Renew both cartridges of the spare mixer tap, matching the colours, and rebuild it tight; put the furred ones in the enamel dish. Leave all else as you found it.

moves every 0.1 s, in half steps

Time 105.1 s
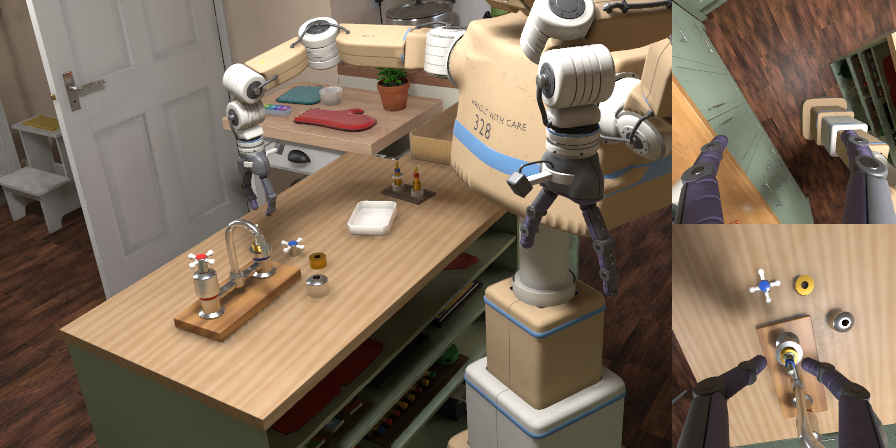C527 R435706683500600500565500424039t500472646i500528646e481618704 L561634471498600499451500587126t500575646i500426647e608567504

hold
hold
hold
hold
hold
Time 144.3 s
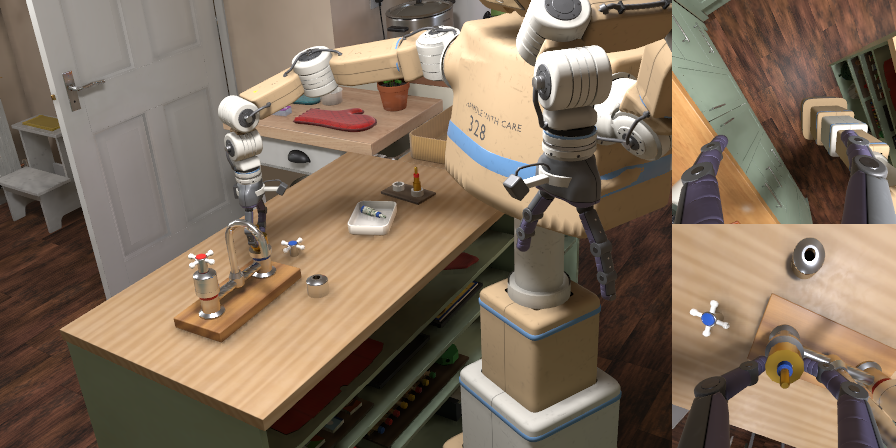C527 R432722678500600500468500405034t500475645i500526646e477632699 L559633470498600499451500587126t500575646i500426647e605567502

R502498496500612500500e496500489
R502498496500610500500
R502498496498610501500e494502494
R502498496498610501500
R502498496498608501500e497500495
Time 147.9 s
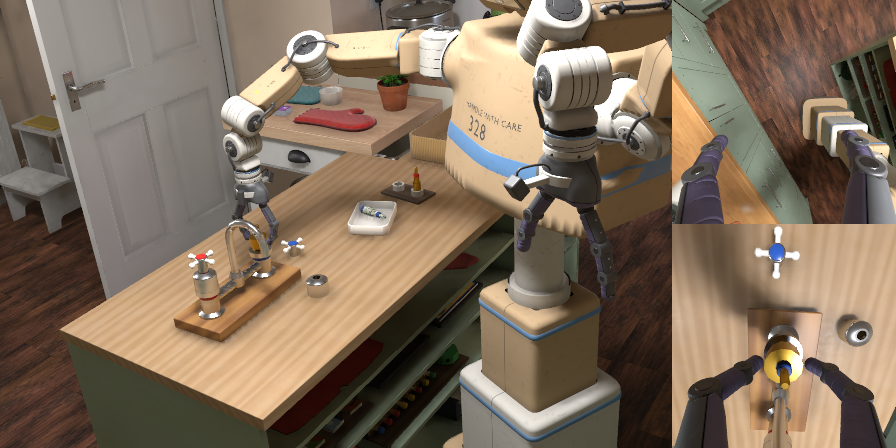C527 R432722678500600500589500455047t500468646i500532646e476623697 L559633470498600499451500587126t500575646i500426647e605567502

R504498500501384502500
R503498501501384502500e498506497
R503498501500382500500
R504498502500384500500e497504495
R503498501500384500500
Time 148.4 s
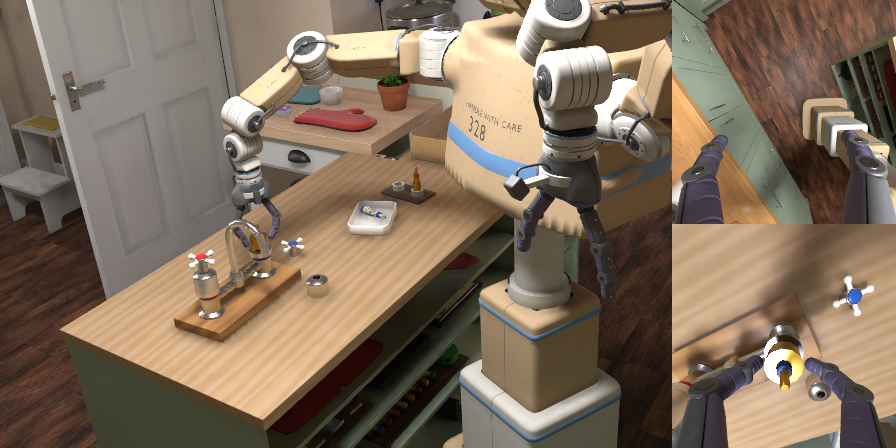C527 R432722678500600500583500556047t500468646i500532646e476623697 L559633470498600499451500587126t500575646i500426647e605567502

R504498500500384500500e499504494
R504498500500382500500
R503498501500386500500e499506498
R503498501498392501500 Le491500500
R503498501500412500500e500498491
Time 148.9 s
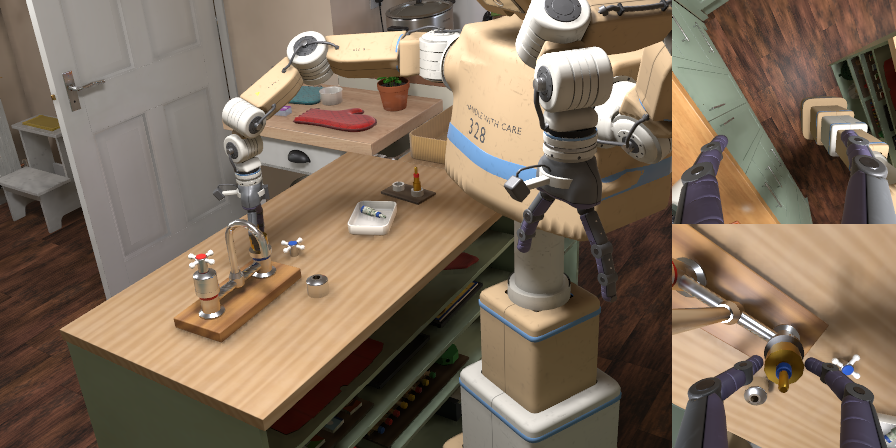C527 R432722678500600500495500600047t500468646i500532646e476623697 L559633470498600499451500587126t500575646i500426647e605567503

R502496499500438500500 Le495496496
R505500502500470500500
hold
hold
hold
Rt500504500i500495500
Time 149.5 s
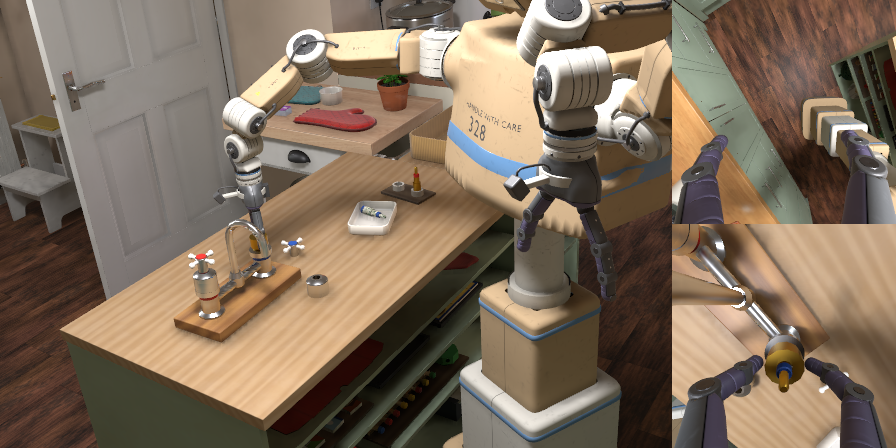C527 R433723678500600500475500597047t500468646i500532646e476622696 L559633470498600499451500587126t500575646i500426647e605567502

hold
Rt500504500
Rt500504500i500501500
Rt500501500i500501500
Rt500514496i500478493
Rt500528488i500458480
Rt500538480i500447467
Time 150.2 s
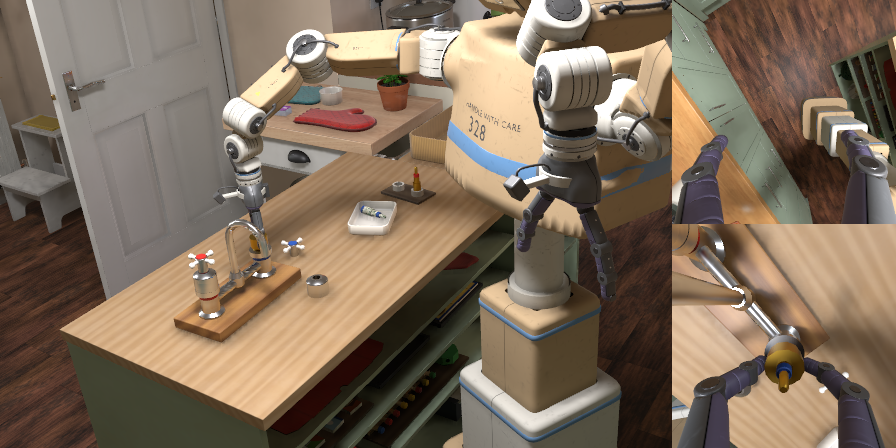C527 R433723678500600500475500597035t500474645i500526646e476622696 L559633470498600499451500587126t500575646i500426647e605567502

R502496499500516500500
R502496499500544500500t500538480i500448468
R503494501500574500500
R503494501500598500500t500537481
R503496501500612500500
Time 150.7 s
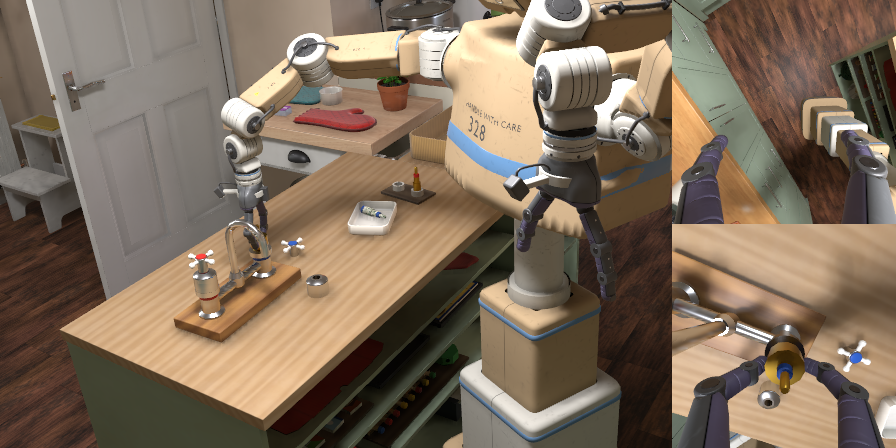C527 R432723678500600500535500594035t500475645i500526646e476624697 L559633470498600499451500587126t500575646i500426647e605567502

R503496501500616500500
R504494502500616500500
R504496502500616500500
R505496502500614500500
R505494502500616500500
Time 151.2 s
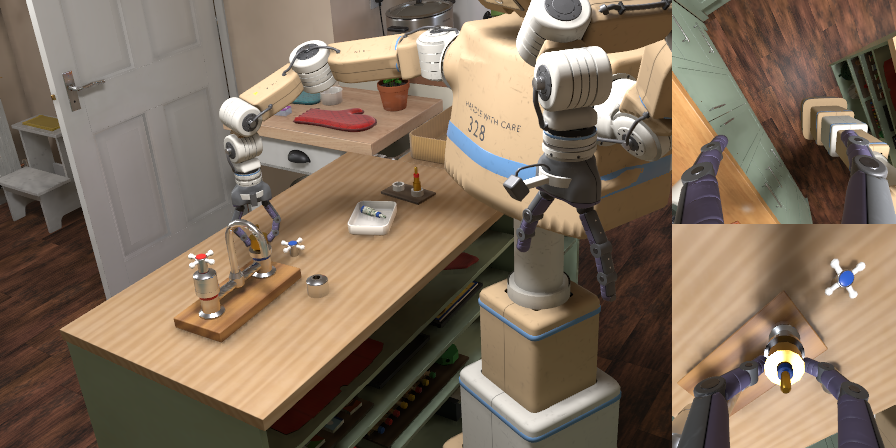C527 R432723678500600499599500516034t500475645i500526646e477629698 L558633470498600499451500587126t500575646i500426647e606567502

R505496502500616500500
R505496502502618499500
R505496502502616499500
R507496501500616500500
R507494501500614500500
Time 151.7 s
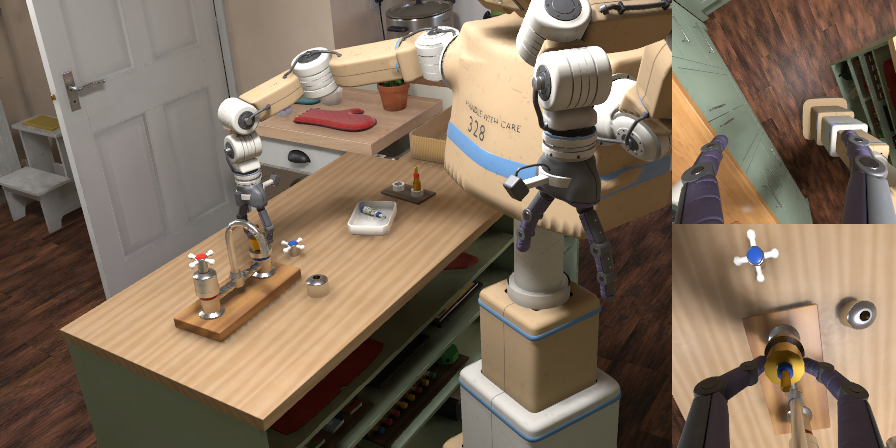C527 R432723678500600500561500421034t500475645i500526646e477632699 L558633470498600499451500587126t500575646i500426647e606567502

R507496501500614500500
R506496499500616500500
R506494499500616500500
R506494499500616500500
R506496499500618500500e498500492
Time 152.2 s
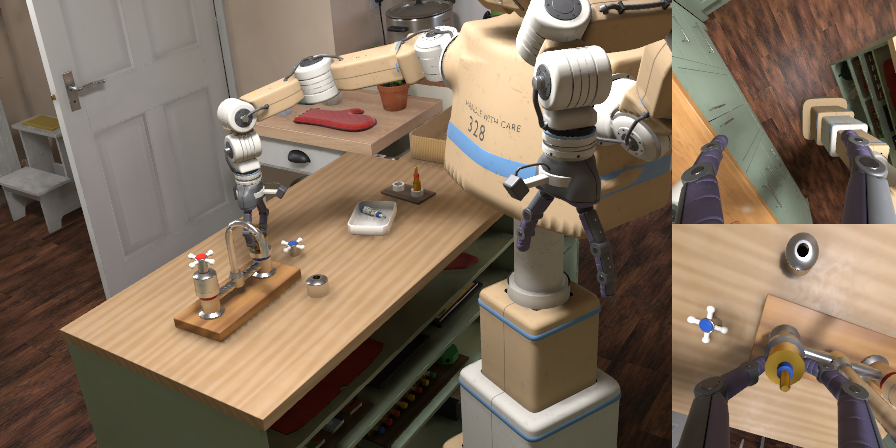C527 R432723679500600500461500408034t500475645i500526646e478636699 L558633470498600499451500587126t500575646i500426647e606567502

R505496497498614501500
R505494497498616501500e497498495
R505494497500618500500
R505496497499616498500e496498489
R505496497498608501500
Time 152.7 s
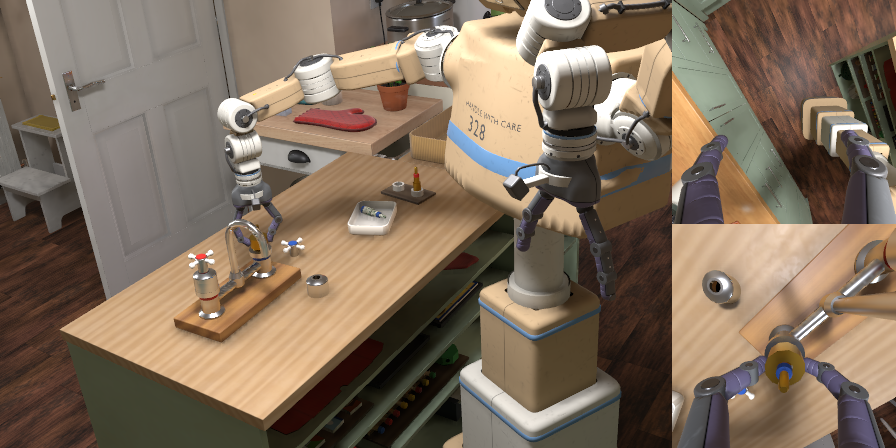C527 R432723679500600500401500489034t500475645i500526646e478636698 L558633470498600499451500587126t500575646i500426647e605567502

R503494498500590500500
R503494498500562500500
hold
hold
R503494498500500500500
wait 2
Rt500520492i500470488
Rt500501500i500499500
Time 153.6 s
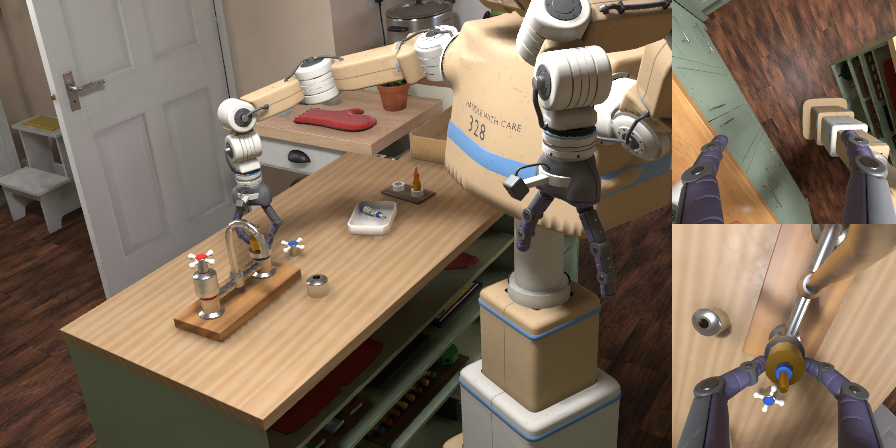C527 R433723678500600500403500525035t500475645i500527646e478636698 L559633470498600499451500587126t500575646i500426647e605567502

Rt500498500i500502500
R503496498t500496500i500504500
hold
hold
Rt500498500
hold
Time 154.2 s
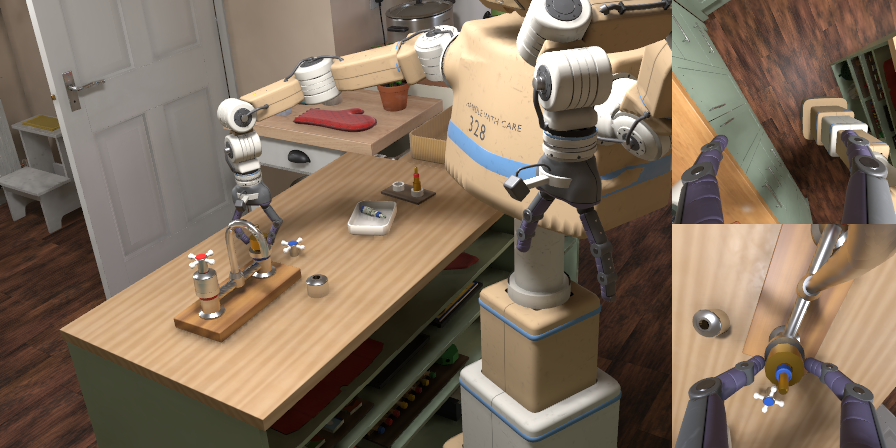C527 R432723678500600500403500525044t500470645i500531646e478636698 L559633470498600499451500587126t500575646i500426647e605567502

R503496501500484500500t500498501i500501501e497490495
R503496501500456500500
R504496500500426500500
R504496500498402501500
R503496501500390500500e496484493
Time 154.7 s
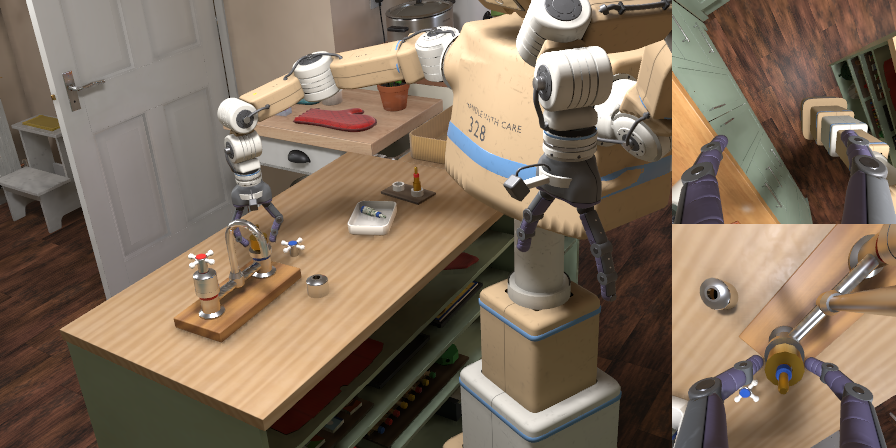C527 R432723678500600500403500477047t500468646i500532647e478634699 L559633470498600499451500587126t500575646i500426647e605567502

R504498502500384500500
R504496500500384500500
R504496500500384500500
R503496501501384502500
R502498499498384501500
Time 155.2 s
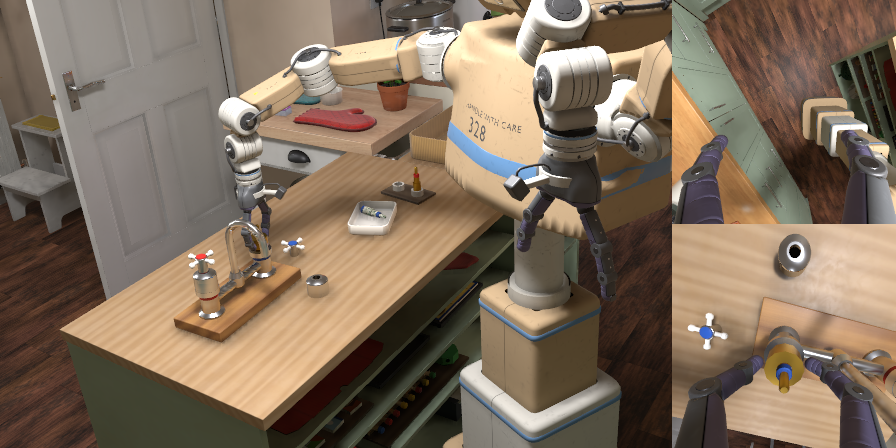C527 R433723678500600500474500404047t500468646i500532647e477631698 L559633470498600499451500587126t500575646i500426647e605567502

R503496501500386500500
R504496500500384500500e497484490
R504496500500384500500
R502496499500384500500
R502498499501384502500
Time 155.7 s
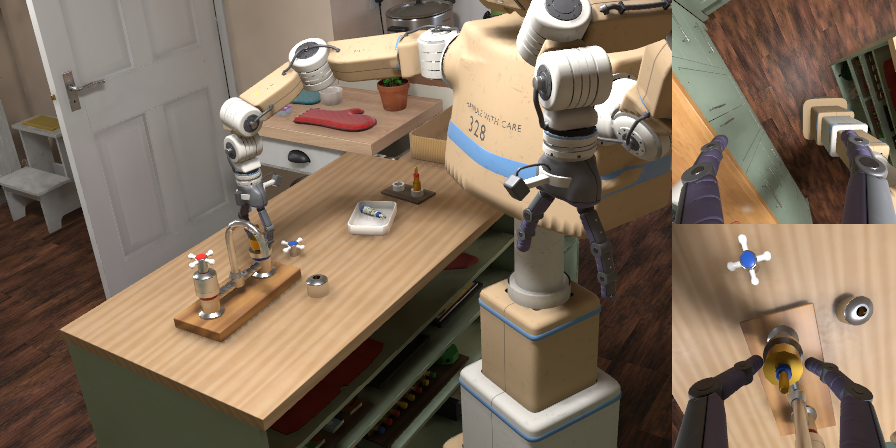C527 R432723678500600500571500430047t500468646i500532647e476627697 L559633470498600499451500587126t500575646i500426647e605567502

R504496500501384502500
R504496500500386500500
R503496501500386500500
R503496501500382500500
R503498501500382500500e500498491
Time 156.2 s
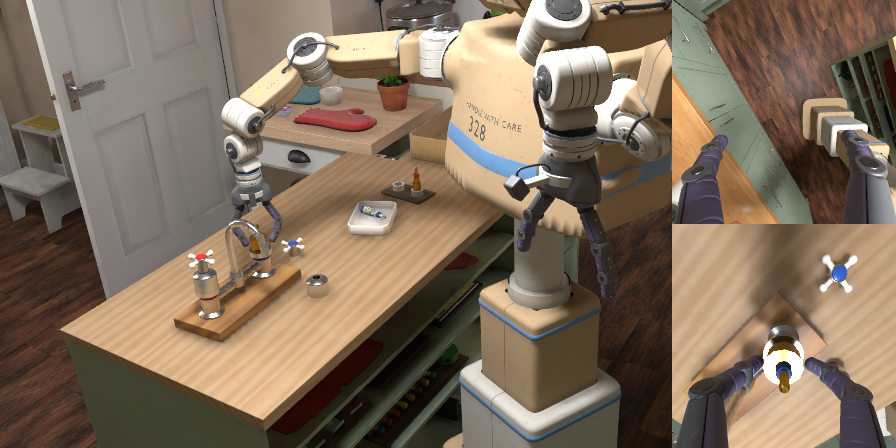C527 R433723678500600500596500528047t500468646i500532647e476624696 L559633470498600499451500587126t500575646i500426647e605567502

R503498501500384500500e499506494
R503498501500386500500
R503496501498384501500e498500497
R503496498498384501500e499506498
R504496500500394500500
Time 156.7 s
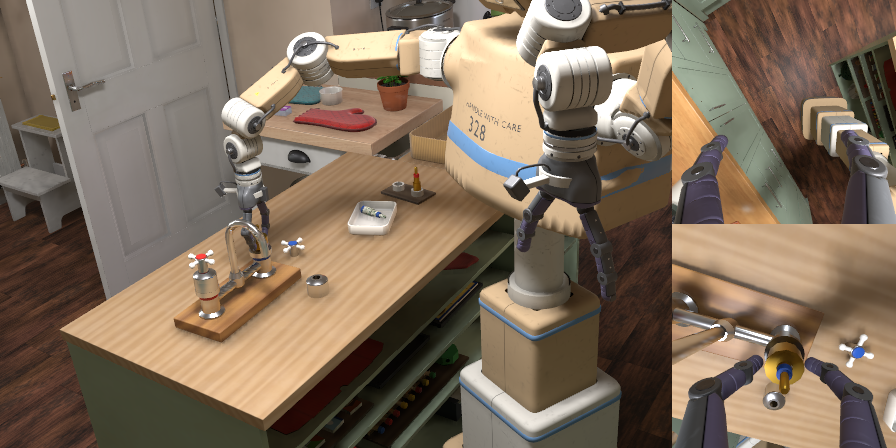C527 R432723678500600500522500598047t500468646i500532647e476624697 L559633470498600499451500587126t500575646i500426647e605567502

R504496502501410502500
R503496501501438502500
R503498501500472500500
hold
R503496501500500500500
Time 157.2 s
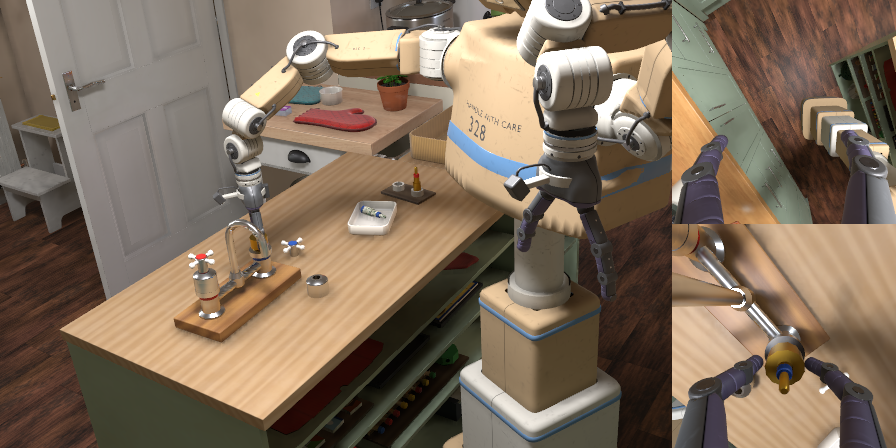C527 R432723678500600500475500597047t500468646i500532647e476623696 L559633470498600499451500587126t500575646i500426647e605567502

R503496501
Rt500505500i500494500
hold
Rt500505500i500494500
Rt500505500i500499500
Rt500514496i500478493
Rt500528488i500458479
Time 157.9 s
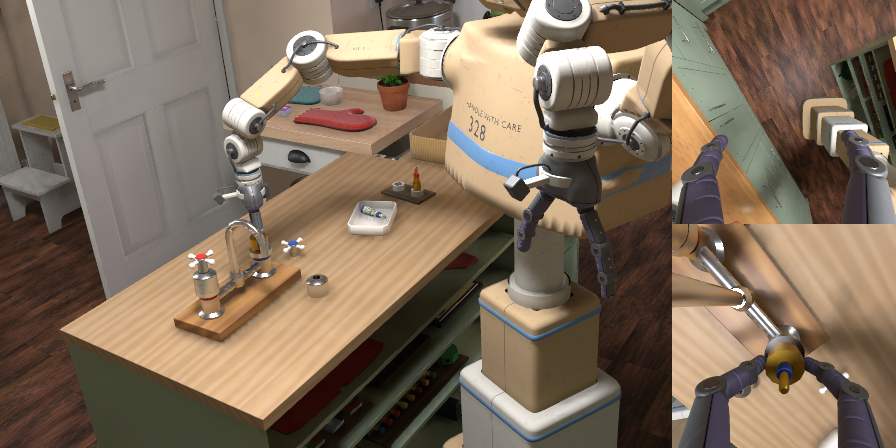C527 R432723678500600500476500597036t500474646i500527647e476623696 L559633470498600499451500587126t500575646i500426647e605567502

Rt500538479i500445464
Ri500447465
R503496501500516500500t500538480i500446465
R503496501500544500500
R503496501500574500500
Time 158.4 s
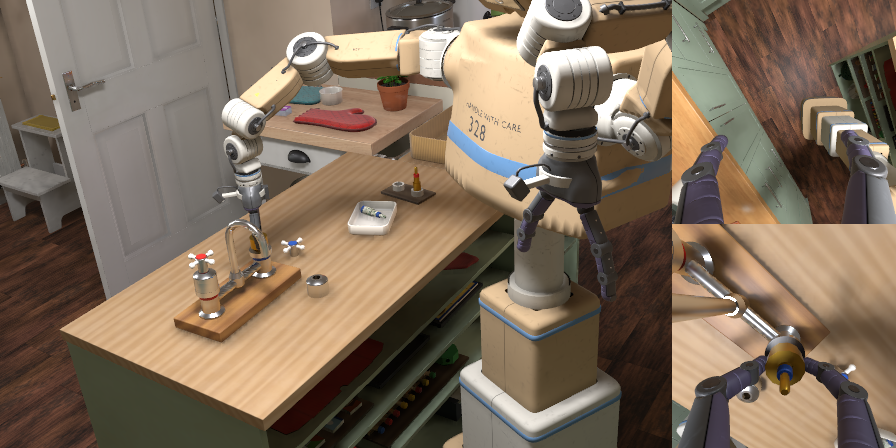C527 R432723678500600500497500600034t500475645i500526646e476624696 L559633470498600499451500587126t500575646i500426647e605567502

R504496502500598500500
R504496502500612500500
R505496502500616500500
R505496502500616500500
R505496502500618500500
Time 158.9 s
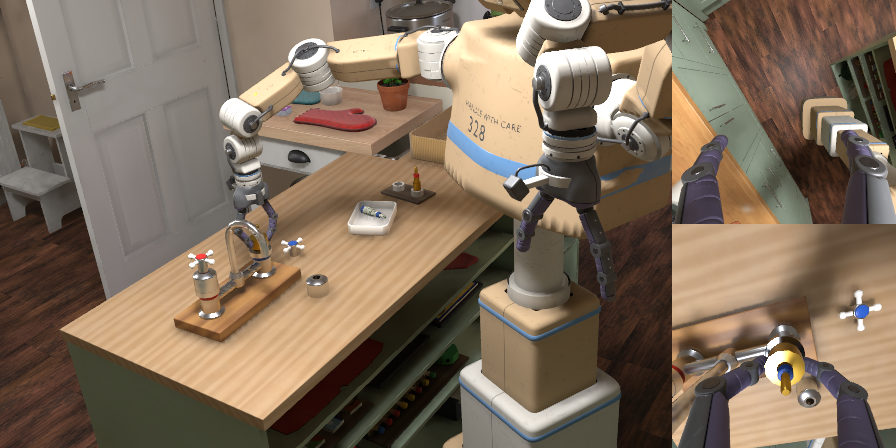C527 R432723678500600500583500555034t500475645i500526646e476628698 L558633470498600499451500587126t500575646i500426647e605567502

R505496502500618500500
R505496502500618500500
R507496501500614500500
R507496501500616500500
R506496499500616500500
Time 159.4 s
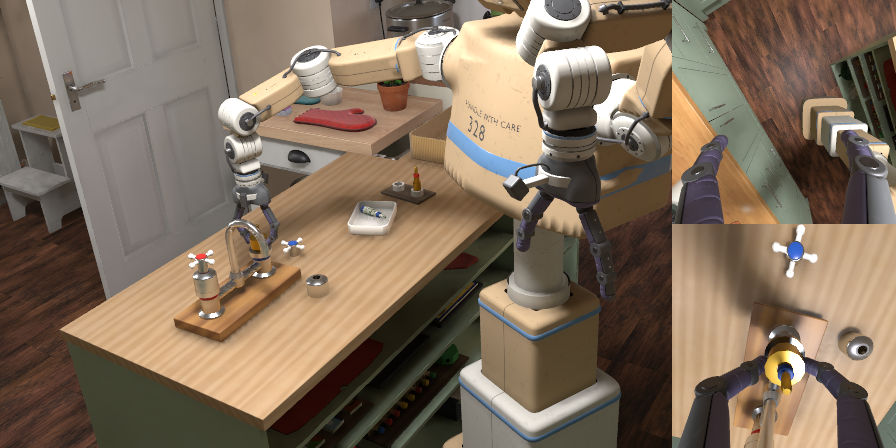C527 R432723678500600500589500454034t500475645i500526646e477631699 L558633470498600499451500587126t500575646i500426647e606567502

R506496499500614500500
R506496499500618500500
R506496499500618500500
R506496499500616500500e498506492
R505496497500618500500
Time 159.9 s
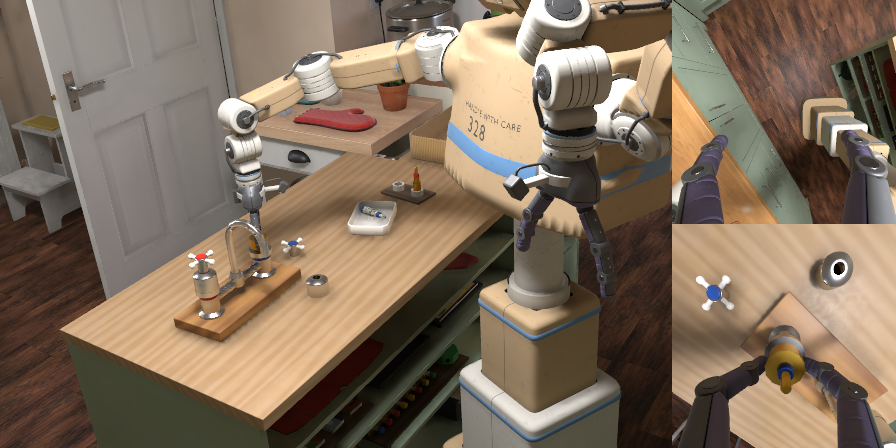C527 R432723678500600500502500400034t500475645i500526646e478634699 L559633470498600499451500587126t500575646i500426647e606567502

R505496497500614500500
R505494497498616501500
R505496497498618501500e497504495
R505496497500618500500
R503494498500614500500e494498490
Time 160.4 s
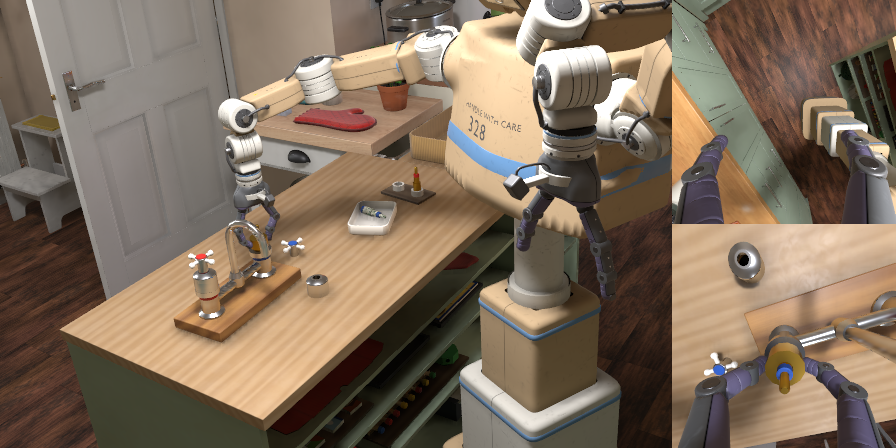C527 R433724678500600500414500449034t500475645i500526646e478636699 L559633470498600499451500587126t500575646i500426647e605567502

R503496498500616500500
R503496498500610500500e498496492
R503496498498592501500
R503494498498562501500
R502494499500528500500
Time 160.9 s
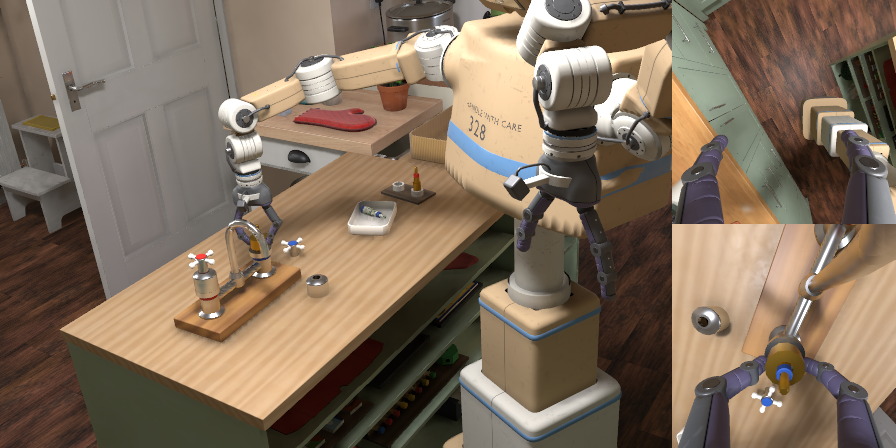C527 R433724678500600500403500525034t500475645i500526646e478636699 L559633470498600499451500587126t500575646i500426647e605567502

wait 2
Rt500529486i500456477
Rt500511497i500483496
Rt500499500i500501500
Rt500497500i500503500
Rt500496500i500505500
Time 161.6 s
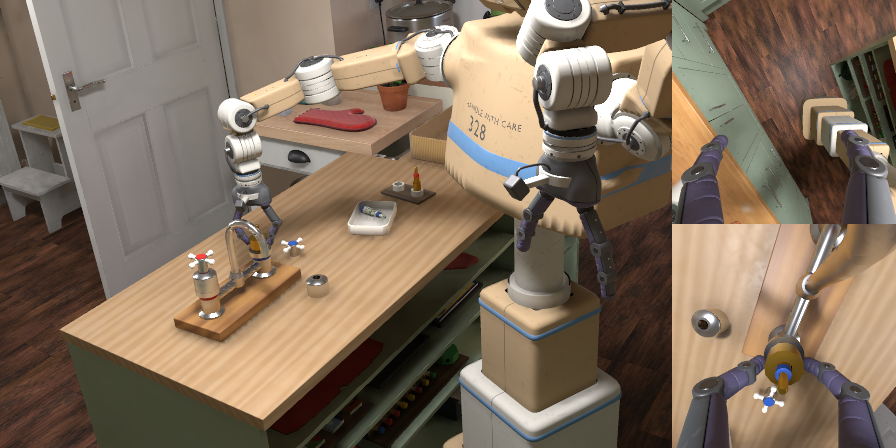C527 R432723678500600500403500526041t500471646i500529647e478636698 L559633470498600499451500587126t500575646i500426647e605567502

R504498500t500496500i500504500
Rt500496500
Rt500498500
R505496502500494500500
R504496500500470500500
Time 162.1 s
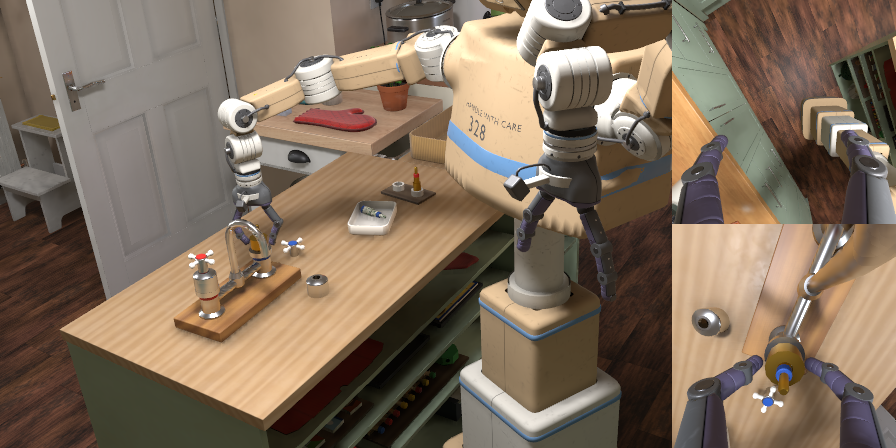C527 R433723678500600500402500521048t500468646i500532647e478636698 L559633470498600499451500587126t500575646i500426647e605567502

R503496501500442500500
R502496499500414500500
R504496500500394500500
R504496500500384500500
R503496501500384500500
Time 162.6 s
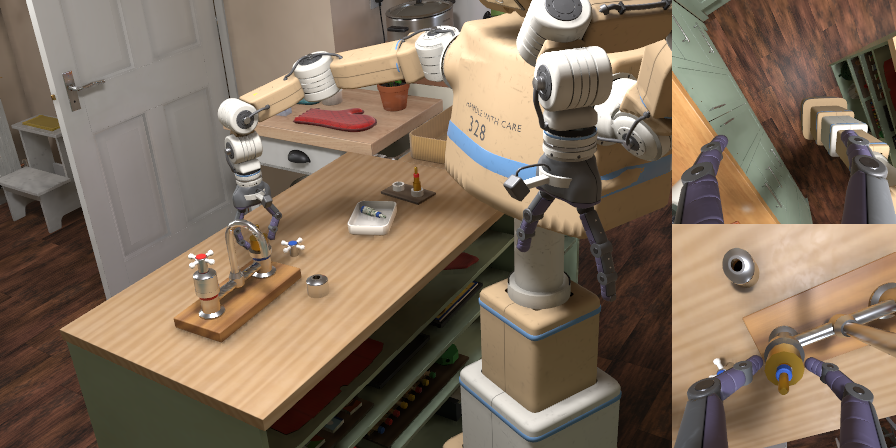C527 R432723678500600500421500439048t500468646i500532647e478634698 L559633470498600499451500587126t500575646i500426647e605567502

R503496501500384500500
R503498498498382501500e494484494
R504498500500384500500
R503496501501384502500
R503496501500386500500
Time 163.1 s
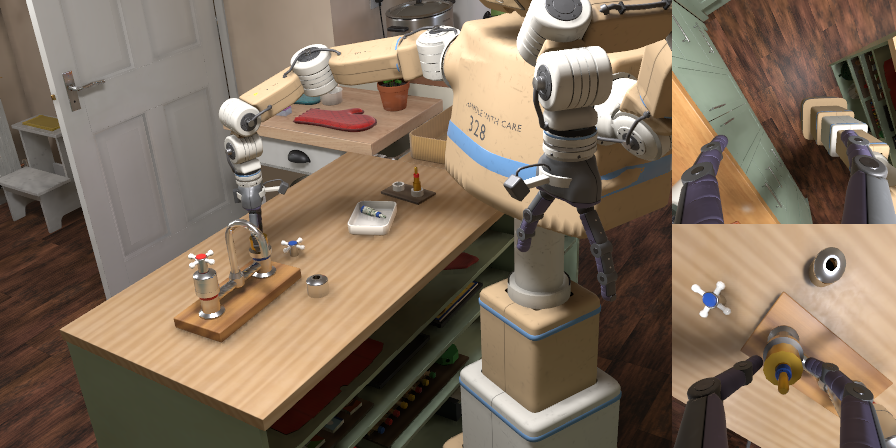C527 R433723678500600500515500401048t500468646i500532647e477631698 L559633470498600499451500587126t500575646i500426647e605567502

R503496501500382500500
R502496499500384500500
R504496500500384500500
R504496500500384500500
R503496501501384502500
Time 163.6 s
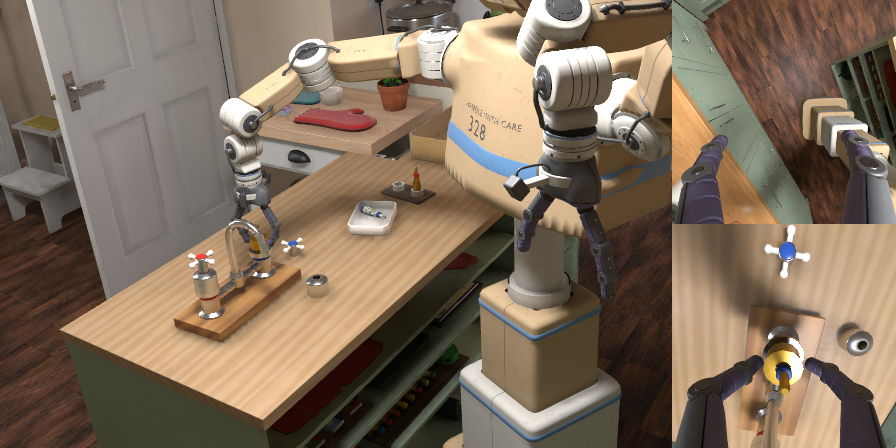C527 R432723678500600500594500466048t500468646i500532647e476628697 L559633470498600499451500587126t500575646i500426647e605567502

R503498501498386501500e494480490
R503498501500384500500
R504496500500386500500
R504496500500384500500e499502494
R503496501500384500500
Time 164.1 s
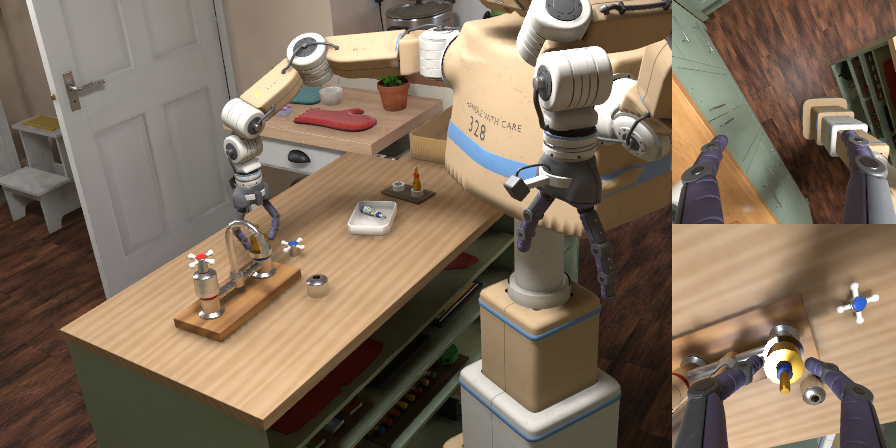C527 R433723678500600500576500565048t500468646i500532647e476624696 L559633470498600499451500587126t500575646i500426647e605567502

R504498502501384502500e496506498
R502496499498382501500
R504496500500388500500e497502495
R502496499500400500500
R503498501500422500500
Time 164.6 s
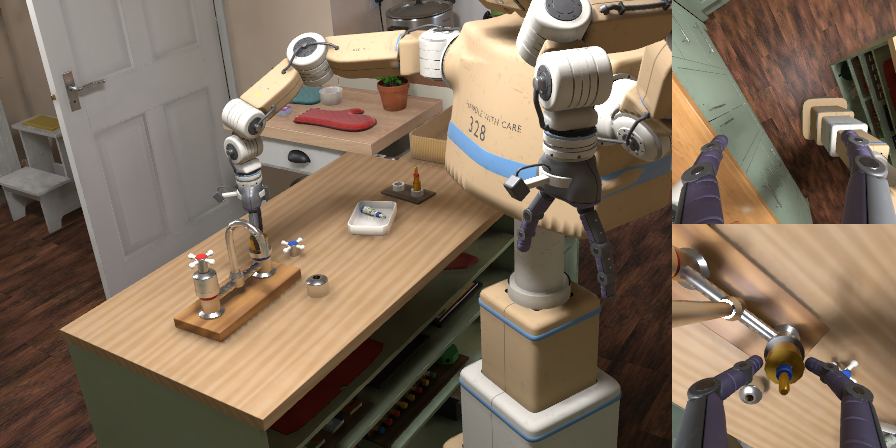C527 R432723678500600500488500599048t500468646i500532647e476624696 L559633470498600499451500587126t500575646i500426647e605567502

R503496501498454501500
hold
R503496501500498500500
hold
hold
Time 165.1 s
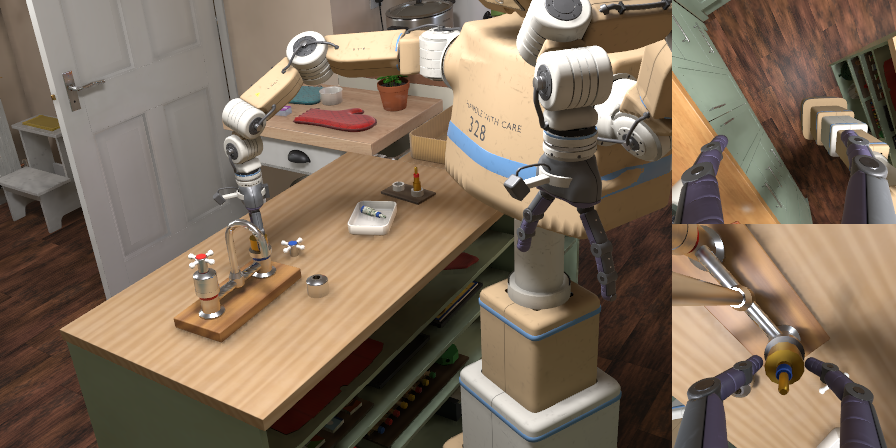C527 R433723678500600500475500597048t500468646i500532647e476623696 L559633470498600499451500587126t500575646i500426647e605567502

Rt500504500i500495500
hold
Rt500504500i500495500
Rt500504500i500499500
Rt500504501
Rt500506499i500488497
Rt500521492i500466486
Rt500534483i500450471
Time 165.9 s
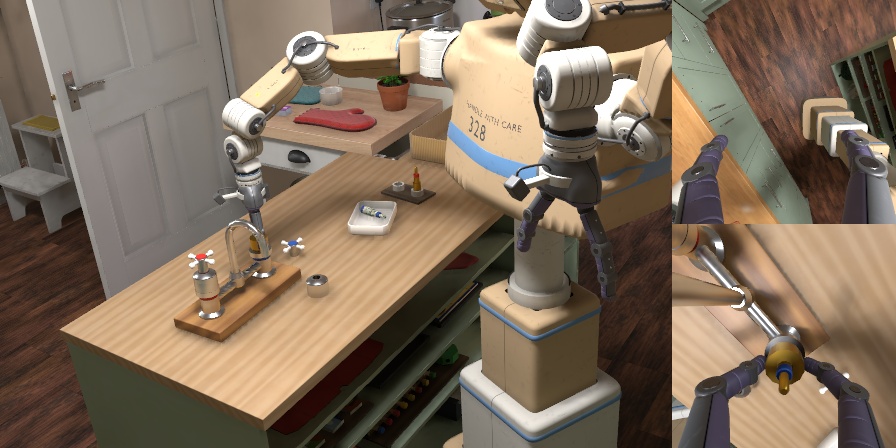C527 R433723678500600500475500597036t500474646i500527646e476623696 L559633470498600499451500587126t500575646i500426647e605567502

R503496501500506500500t500537480i500447466
R503496501500530500500t500538480i500446466
R503496501501560502500
R503496501501588502500
R503496501500606500500
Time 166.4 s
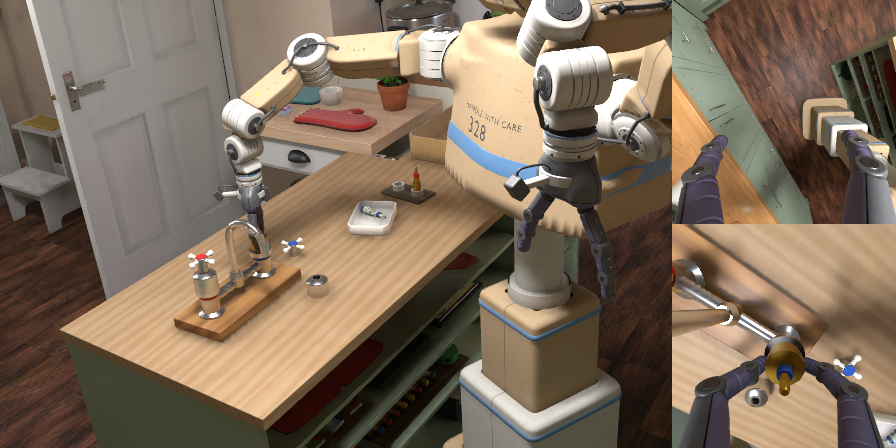C527 R432723678500600500514500599034t500475645i500526646e476625697 L559633470498600499451500587126t500575646i500426647e605567502

R503496501500614500500
R503496501500616500500
R505496502500616500500
R505496502500616500500
R505496502500616500500
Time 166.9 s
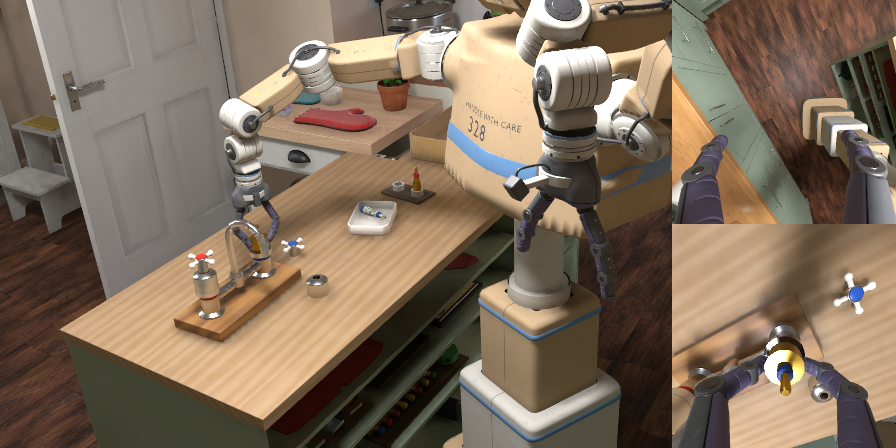C527 R432724678500600500594500535034t500475645i500526646e477629698 L558633470498600499451500587126t500575646i500426647e605567502

R505496502500614500500
R505496502500616500500
R505496502500618500500
R507496501500616500500
R506496499500618500500
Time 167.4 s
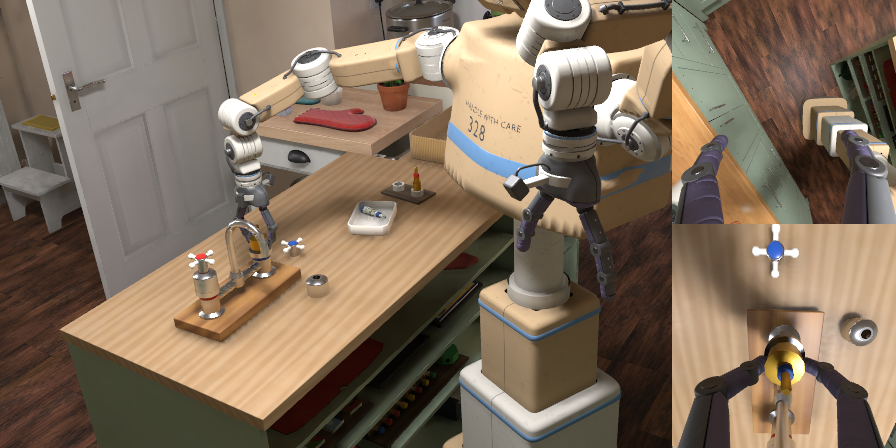C527 R432724678500600500576500435034t500475645i500526646e477633699 L558633470498600499451500587126t500575646i500426647e606567502

R506496499499614498500
R506496499500616500500
R506496499500614500500e498506492
R506496499500614500500
R506496499500614500500
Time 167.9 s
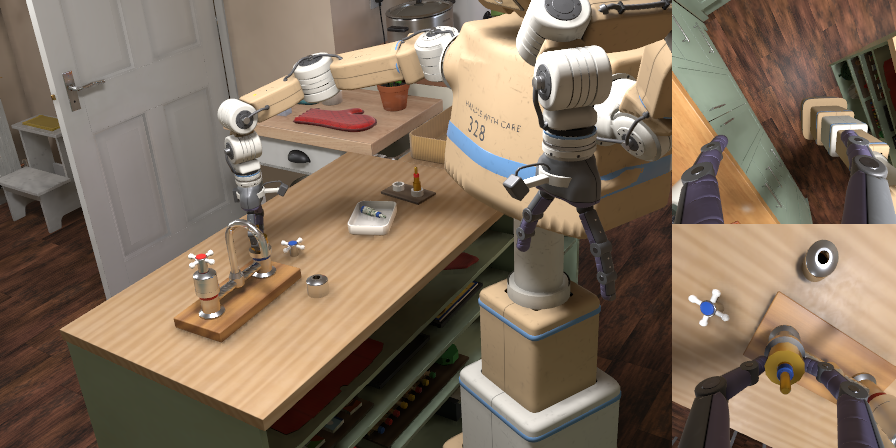C527 R432724678500600500482500402034t500475645i500526646e478635698 L559633470498600499451500587126t500575646i500426647e605567502

R505496497500618500500e500504491
R505496497498614501500
R505496497498614501500e497500495
R505496497500618500500
R503496498500612500500e498498492
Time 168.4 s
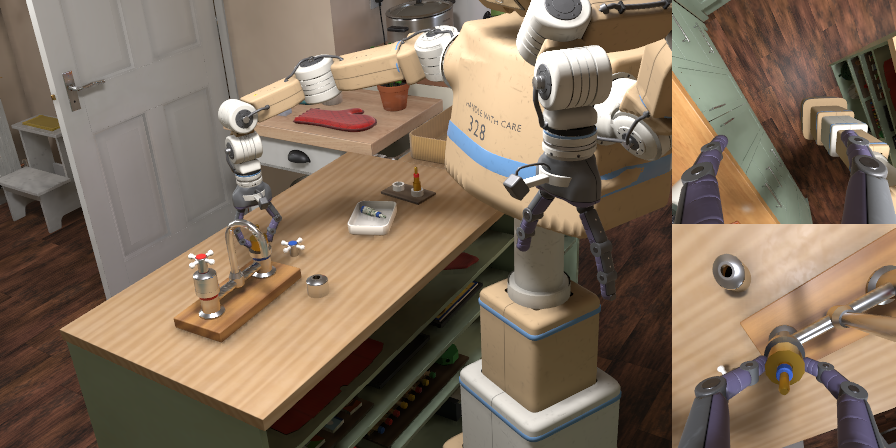C527 R432724678500600500405500469034t500475645i500526646e478636698 L559633470498600499451500587126t500575646i500426647e605567502

R503496498500598500500
R503496498500576500500
R503496498498546501500
hold
R503496498500502500500
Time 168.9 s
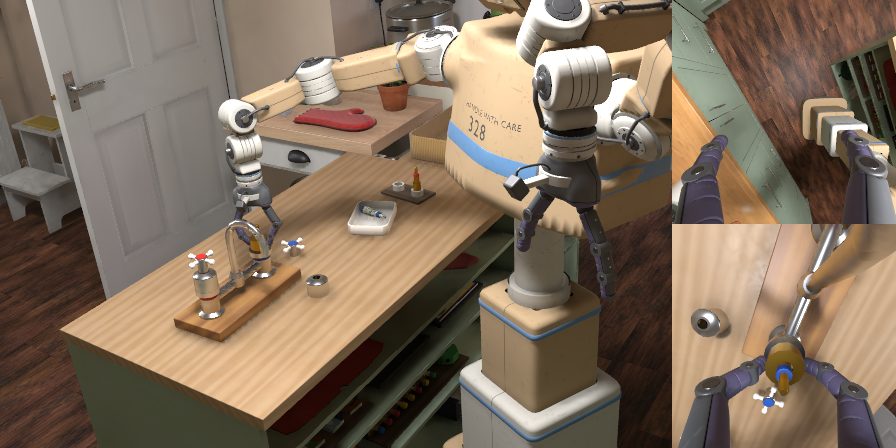C527 R433724678500600500403500525034t500475645i500526646e478637699 L559633470498600499451500587126t500575646i500426647e605567502

R503496498500500500500
Rt500529487i500456478
Rt500511497i500483496
Rt500499500i500501500
Rt500497500i500503500
Rt500495500i500504500
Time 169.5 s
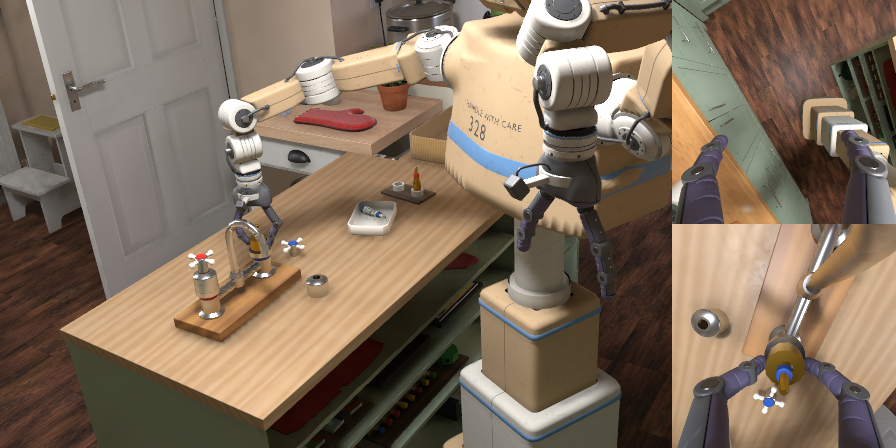C527 R433724678500600500403500526040t500473646i500529647e478637698 L559633470498600499451500587126t500575646i500426647e605567502

hold
hold
hold
R504496502500496500500t500499500
R503496501500472500500
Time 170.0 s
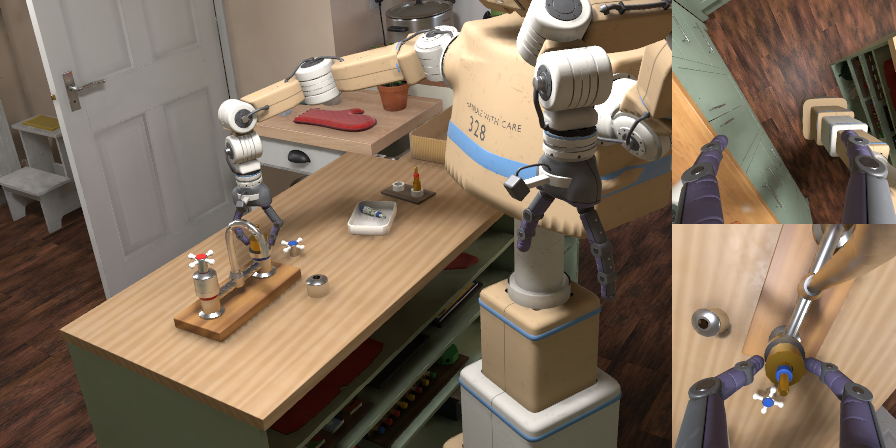C527 R433724678500600500403500522046t500469646i500531647e478637698 L559633470498600499451500587126t500575646i500426647e605567502

R503496501500444500500t500499500
R504496500500418500500i500501500
R504498500500400500500
R503498501501392502500
R503496501501390502500
